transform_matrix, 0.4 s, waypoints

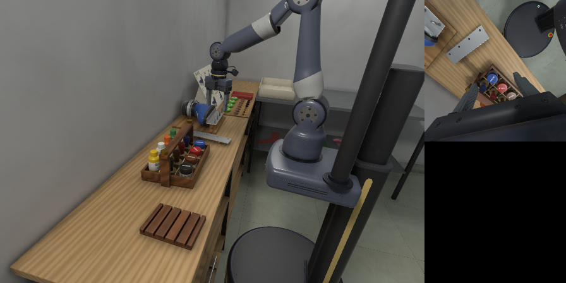R 437 -55 243, 1 0 -100, -95 32 -1, 80. Base. Camera 121 884 564, 29 -84 -45, -93 -35 5
matrix: -0.324 -0.946 0.008 0.437 -0.946 0.324 0.001 -0.055 -0.004 -0.007 -1.000 0.243; gripper: 0.080
base: 0.000 0.000 0.000

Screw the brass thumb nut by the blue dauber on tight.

matrix: -0.164 -0.987 0.003 0.397 -0.987 0.164 0.000 -0.060 0.000 -0.003 -1.000 0.248
